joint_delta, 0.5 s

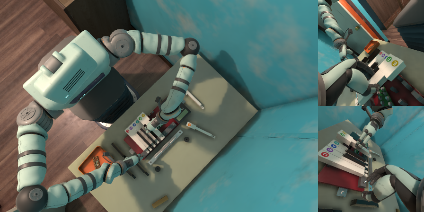R joints 129 57 -134 117 58 -3 52, 487 -89 88, 2 5 -100, 47 88 5, 25, tips 12 20 104, 20 59 105, 6 58 105. L joints 69 64 -60 118 114 -57 -15, 433 81 83, 0 -10 -99, 0 99 -10, 21, tips 13 -23 104, 20 -56 105, 5 -56 105. Torso joints 165. Base. Camera 477 69 1208, -8 10 -99, 71 71 1

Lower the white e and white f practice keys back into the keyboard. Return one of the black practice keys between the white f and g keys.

R507521385379011840594500t500501500i500501500m500500500 L500502502501502500499485t501486496i499506498m500507498 T499 B500500500
